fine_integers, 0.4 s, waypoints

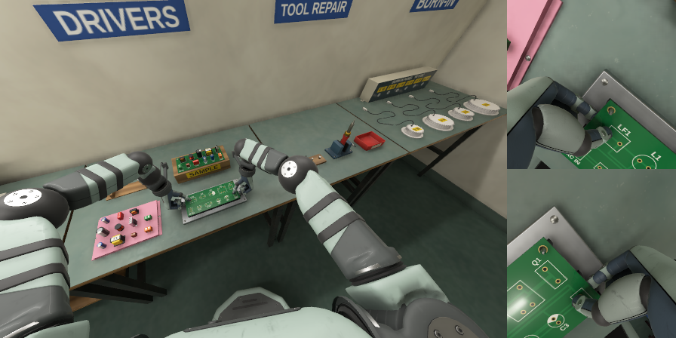R 541 6 29, -31 73 -61, 3 -64 -77, 0, tips 13 31 103, 14 48 105, 6 38 53, -9 36 47. L 529 211 29, 9 -75 -66, 29 -61 74, 1, tips 14 -30 104, 14 -49 105, 5 -38 52, -9 -36 47. Base. Camera 133 -10 651, 65 -10 -76, -14 -99 0
54145,638,2942,-22433,-2033,3421,0,1322,3114,10328,1363,4838,10480,550,3811,5256,-875,3582,4695,52877,21051,2894,22543,3788,-554,53,1360,-3028,10392,1392,-4887,10525,547,-3796,5247,-873,-3596,4708,0,0,0

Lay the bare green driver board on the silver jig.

54434,-395,3043,-22482,-2027,3398,0,1362,3045,10327,1357,4910,10444,549,3810,5242,-871,3492,4769,52570,22142,3004,22551,3798,-559,307,1309,-2920,10391,1392,-5068,10530,546,-3796,5235,-868,-3505,4783,11,44,3
